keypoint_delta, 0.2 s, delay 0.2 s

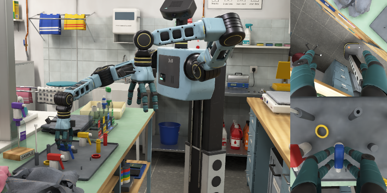R -368 518 1684, 0 100 0, 18 0 98, 17, tips 19 -15 131, 19 19 131, -19 17 131, -19 -17 131. L -6 237 1261, 0 100 0, -44 0 90, 112, tips 19 66 131, 19 -66 131, -19 -66 131, -19 66 131. Base. Camera 599, 0 16 99, 100 -2 0

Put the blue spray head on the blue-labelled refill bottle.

R506423528497499517498499487t500521490i500468483m500469483r500530484 L500500500
